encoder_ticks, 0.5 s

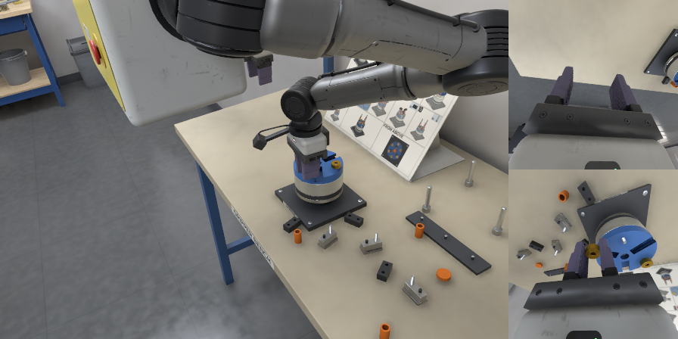R joints 71 13 -124 120 52 -70 -52, 260 -22 153, 1 0 -100, 15 99 0, 22. L joints 48 74 -79 124 64 -73 50, 351 358 229, 0 0 -100, -6 -100 0, 60. Torso joints 597. Base. Camera -140 -662 698, 32 75 -58, 88 -46 -11
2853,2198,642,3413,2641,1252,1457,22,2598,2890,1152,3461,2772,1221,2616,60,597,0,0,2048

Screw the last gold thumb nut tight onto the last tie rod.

2879,2110,648,3334,2708,1285,1284,0,2597,2891,1152,3461,2772,1221,2616,60,597,0,0,2048
